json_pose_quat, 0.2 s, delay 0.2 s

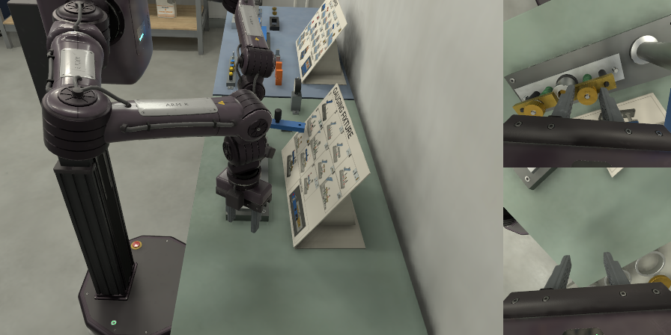R 405 -383 1047, 0 0 -100, 87 -49 0, 50. L 410 -28 973, 0 0 -100, 41 91 0, 38. Base. Camera 421 -1049 1754, 0 77 -64, 100 2 3
{"right": {"position": [0.405, -0.383, 1.047], "rotation": [0.002, 0.863, 0.505, 0.000], "gripper": 0.050}, "left": {"position": [0.410, -0.028, 0.973], "rotation": [0.000, -0.209, -0.978, 0.001], "gripper": 0.038}, "base": [0.000, 0.000, 0.000]}

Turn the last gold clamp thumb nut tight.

{"right": {"position": [0.405, -0.384, 1.047]}, "left": {"position": [0.411, -0.029, 0.973], "rotation": [0.002, -0.149, -0.989, 0.000], "gripper": 0.000}}
